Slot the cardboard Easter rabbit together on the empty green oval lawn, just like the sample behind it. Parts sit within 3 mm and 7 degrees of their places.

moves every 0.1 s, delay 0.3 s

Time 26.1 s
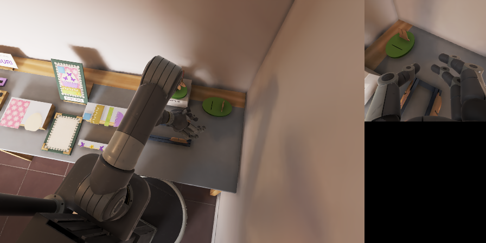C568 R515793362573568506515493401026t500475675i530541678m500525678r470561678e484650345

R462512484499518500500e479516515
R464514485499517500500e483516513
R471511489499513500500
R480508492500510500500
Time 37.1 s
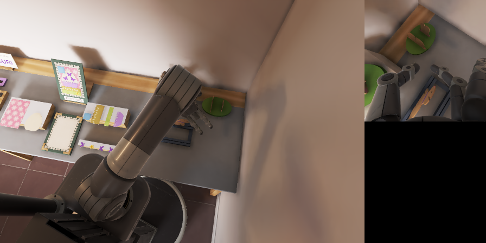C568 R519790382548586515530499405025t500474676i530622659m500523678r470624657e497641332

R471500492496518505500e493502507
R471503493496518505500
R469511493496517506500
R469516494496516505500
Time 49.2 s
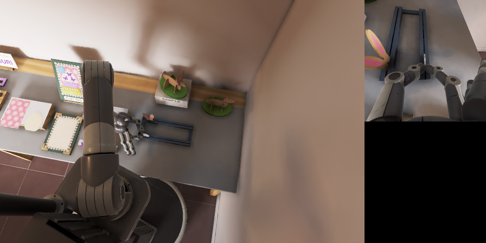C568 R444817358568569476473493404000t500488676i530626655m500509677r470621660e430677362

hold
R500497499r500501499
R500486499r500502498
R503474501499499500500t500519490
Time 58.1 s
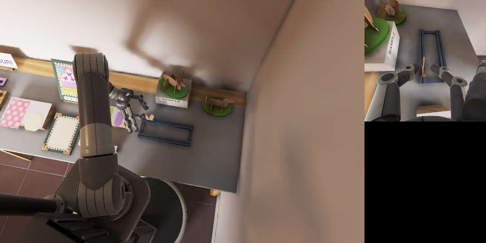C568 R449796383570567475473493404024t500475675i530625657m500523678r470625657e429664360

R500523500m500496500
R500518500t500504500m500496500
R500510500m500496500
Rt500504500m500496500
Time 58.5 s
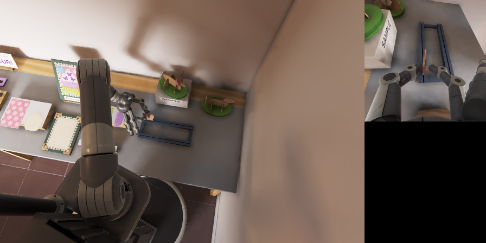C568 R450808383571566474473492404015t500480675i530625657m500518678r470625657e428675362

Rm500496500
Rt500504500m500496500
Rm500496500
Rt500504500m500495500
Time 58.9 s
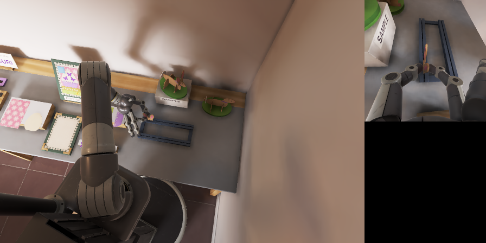C568 R449810383570566475473492404007t500483675i530625657m500514678r470625657e427677362

hold
Rt500503499i500499501m500493497r500499501
Rt500508496i500495504m500486493r500494505
Ri500487511r500486511
Ri500486511r500486511
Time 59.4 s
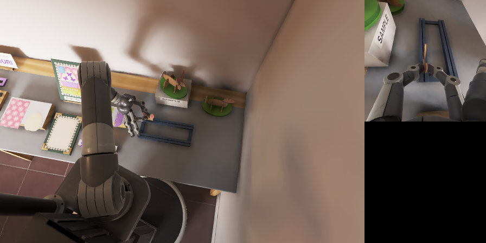C568 R449810383570566475473492404000t500486676i530625657m500510679r470625657e428677362

Ri500485510r500485510
Ri500485510r500484509
Ri500484509r500484509
Ri500484508r500484508
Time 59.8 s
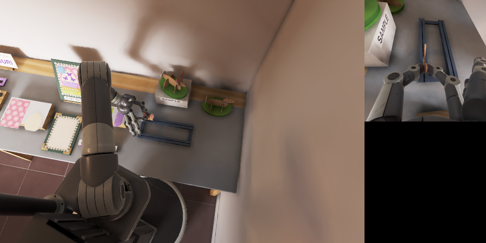C568 R450810383570566475473492404000t500487675i530615665m500508677r470614666e428677362

Ri500484507r500483507
Ri500483506r500483506
Ri500483506r500483505
Ri500486504r500483504
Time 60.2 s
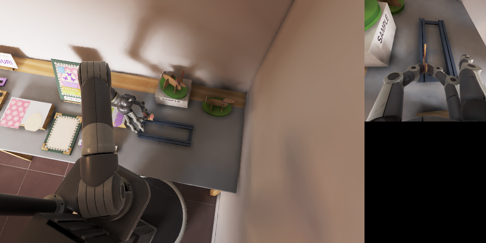C568 R450810383570566475473492404000t500487675i530587681m500508677r470592678e428677362

Ri500491502r500483504
hold
R500498500
R501486500e505487499
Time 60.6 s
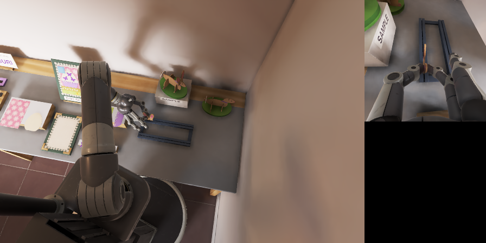C568 R450810383570566475473492404000t500487675i530566688m500508677r470571684e428677362

R505473500500499500500e508476498
R520469501500496500500e515467496
R537472502500494500500
R546475504499492500500
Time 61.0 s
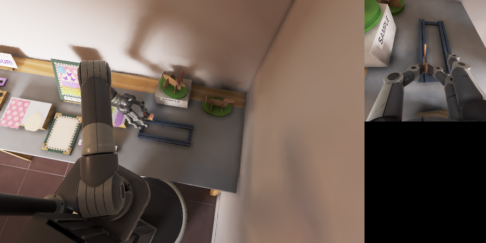C568 R450806383570566475473492404000t500487675i530562689m500508677r470562686e429671361

R549476504499491500500
R549477504500490500500
R549478503500489500500e528474490
R550481501500487499500e529475488
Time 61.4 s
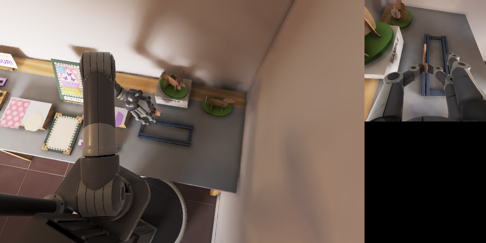C568 R466794384572567483484492402000t500487675i530562689m500508677r470562686e440657359

R551484500500485499500
R551486499500483500500
R549488499500482500500
R549489498501481500500
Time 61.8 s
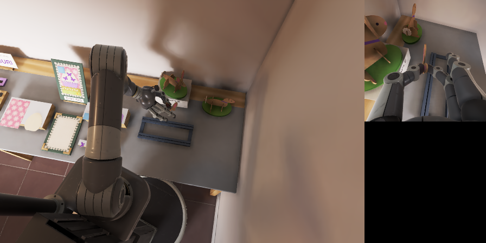C568 R488785386575566496502492400000t500487675i530562689m500508677r470562686e452646354

R549489498501481500500e535484482
R549489498500481500500
R549490498500481501500
R546491500501481501500
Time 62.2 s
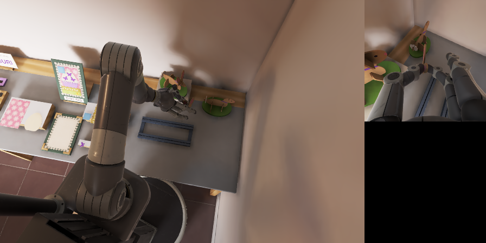C568 R510780386573566517529492405000t500487675i530562689m500508677r470562686e465638347

R544492501501481500500
R541495503501481500500
R538498504501481501500
R535500506501481501500
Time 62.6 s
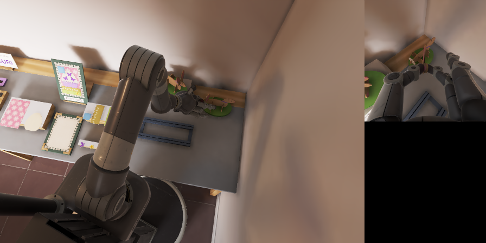C568 R528776386566567534552492415000t500487675i530562689m500508677r470562686e478634339

R533501507501481500500
R532502507501480500500
R531503508501480501500
R530503508500481501500
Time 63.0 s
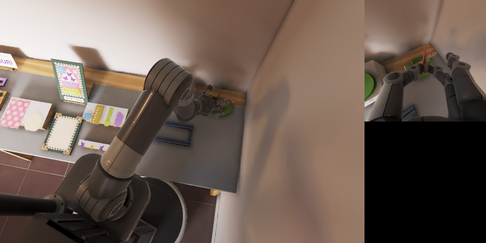C568 R546775389552567553576492435000t500487675i530562689m500508677r470562686e499635324

R527503508500483501500e541520455
R521502506501487501500e535521460
R516500504502491500500e523516471
R508499503501495500500e512510484
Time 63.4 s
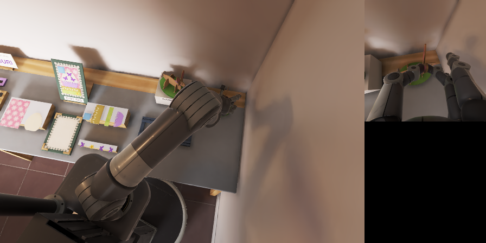C568 R559776392535567565591491459000t500487675i530562689m500508677r470562686e516641309

Re505504493
hold
hold
R501504500502500500500
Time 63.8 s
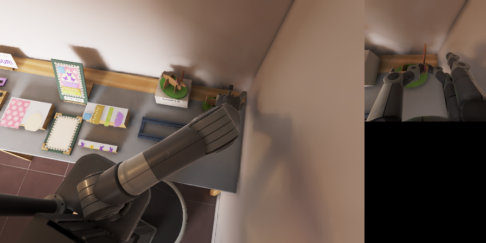C568 R564777394528567569595492470000t500487675i530562689m500508677r470562686e522645301

R501507500503500500500
R501508500
R501507500501499500500
R500510500500498500500
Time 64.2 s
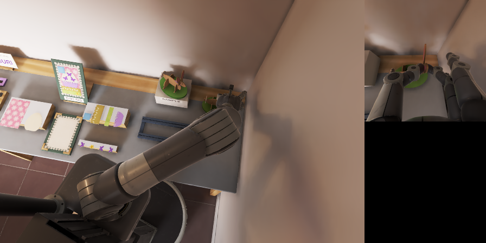C568 R564777394528566570595492470000t500487675i530562689m500508677r470562686e523646300

R500514499500498500500e505512501
R501515499500498500500
R500514500500498500500
R500508500
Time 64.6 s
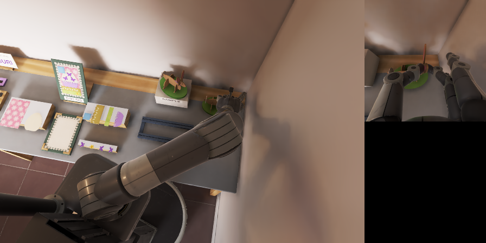C568 R565782394526565571596493471000t500487675i530562689m500508677r470562686e526652300

hold
hold
hold
hold
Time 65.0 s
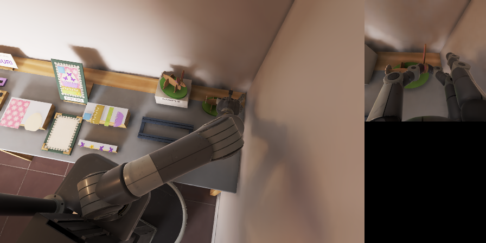C568 R565787394525565572596493473000t500487675i530562689m500508677r470562686e527656299

hold
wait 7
Rt500488500i500507498m500507499r500507497
Rt500488498r500502498
Rt500490497i500507498m500507499r500500499
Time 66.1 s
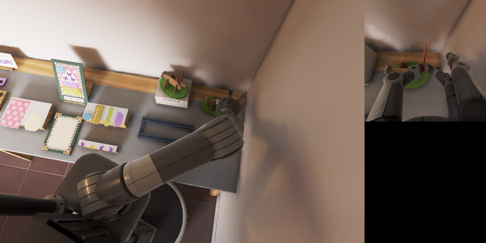C568 R565787394525565572596493473000t500487675i530562689m500508677r470562686e527656300

Rt500491500i500507498m500509500r500495499
Rt500496502i500507497m500511501r500495499
Rt500499503i500507497m500509502r500495499
Ri500507497r500494499
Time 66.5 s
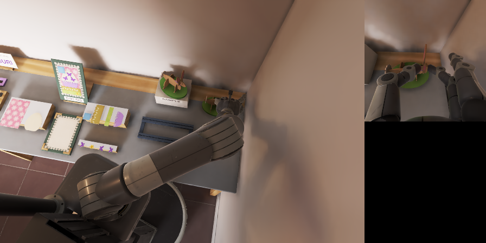C568 R565787394525565572596493473017t500476673i530570687m500516676r470563684e527656300

Ri500502498r500494499
Ri500499499r500494499
Ri500496500r500494499
Ri500494501r500494499
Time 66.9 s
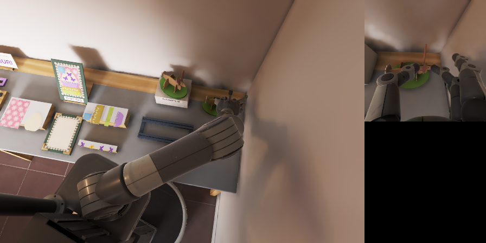C568 R565787394525565572596493473027t500475676i530577684m500524678r470555683e527656300

Ri500493501r500494498
R500499498i500494500r500495498
R498494491i500495500r500495498
R497488484i500495500r500495498
